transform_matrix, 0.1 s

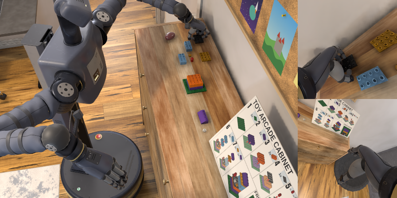R 337 -509 277, 0 0 -100, 100 0 0, 96, tips 15 -12 123, 21 106 124, 4 106 125, -13 107 122, -28 104 102. L 512 496 5, 0 0 -100, -93 -36 0, 26, tips 16 -19 107, 16 -76 108, 6 -44 65, -9 -41 57, -21 -41 52. Base. Camera 606 -929 1187, -17 62 -77, 97 22 -4
right matrix: -0.001 1.000 -0.001 0.337 1.000 0.001 0.000 -0.509 0.000 -0.001 -1.000 0.277; gripper: 0.096; thumb: 0.015 -0.012 0.123; index: 0.021 0.106 0.124; middle: 0.004 0.106 0.125; ring: -0.013 0.107 0.122; little: -0.028 0.104 0.102
left matrix: 0.359 -0.933 -0.005 0.512 -0.933 -0.359 0.001 0.496 -0.002 0.004 -1.000 0.005; gripper: 0.026; thumb: 0.016 -0.019 0.107; index: 0.016 -0.076 0.108; middle: 0.006 -0.044 0.065; ring: -0.009 -0.041 0.057; little: -0.021 -0.041 0.052
base: 0.000 0.000 0.000

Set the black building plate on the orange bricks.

right matrix: -0.001 1.000 0.000 0.337 1.000 0.001 0.000 -0.509 0.000 0.000 -1.000 0.277
left matrix: 0.359 -0.933 -0.003 0.512 -0.933 -0.359 0.001 0.493 -0.002 0.003 -1.000 0.024; gripper: 0.011; thumb: 0.017 -0.032 0.103; index: 0.018 -0.062 0.103; middle: 0.006 -0.044 0.063; ring: -0.010 -0.041 0.056; little: -0.021 -0.041 0.051
